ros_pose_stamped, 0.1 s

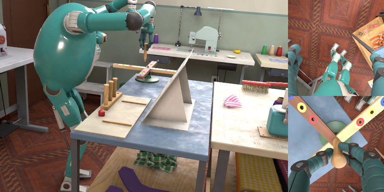R 437 -101 1024, -2 2 -100, -57 82 2, 7, tips 0 -12 145, 12 12 146, -12 13 146. L 353 328 1077, 0 1 -100, 59 -81 -1, 126, tips 0 75 145, 12 -74 147, -12 -74 147. Base. Camera 280 -1950 1325, 9 95 -31, 100 -7 7
right_pose: {position: {x: 0.4370, y: -0.1012, z: 1.0241}, orientation: {x: 0.299, y: -0.954, z: -0.011, w: 0.005}}
right_gripper: {position: 0.0073}
right_thumb: {thumb_x: 0.0000, thumb_y: -0.0120, thumb_z: 0.1449}
right_index: {index_x: 0.0115, index_y: 0.0122, index_z: 0.1464}
right_middle: {middle_x: -0.0115, middle_y: 0.0127, middle_z: 0.1462}
left_pose: {position: {x: 0.3532, y: 0.3280, z: 1.0772}, orientation: {x: -0.951, y: -0.309, z: -0.001, w: 0.004}}
left_gripper: {position: 0.1261}
left_thumb: {thumb_x: 0.0000, thumb_y: 0.0751, thumb_z: 0.1455}
left_index: {index_x: 0.0115, index_y: -0.0740, index_z: 0.1466}
left_middle: {middle_x: -0.0115, middle_y: -0.0740, middle_z: 0.1466}
base: {forward: 0.0000, left: 0.0000, turn_left: 0.000}

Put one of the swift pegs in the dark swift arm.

right_pose: {position: {x: 0.4583, y: -0.0510, z: 1.0234}, orientation: {x: 0.320, y: -0.947, z: -0.014, w: 0.002}}
right_gripper: {position: 0.0000}
right_thumb: {thumb_x: 0.0000, thumb_y: -0.0012, thumb_z: 0.1405}
right_index: {index_x: 0.0115, index_y: 0.0032, index_z: 0.1432}
right_middle: {middle_x: -0.0115, middle_y: 0.0038, middle_z: 0.1430}
left_pose: {position: {x: 0.3532, y: 0.3279, z: 1.0764}, orientation: {x: -0.951, y: -0.309, z: 0.000, w: 0.003}}
base: {forward: 0.0000, left: -0.0003, turn_left: 0.000}
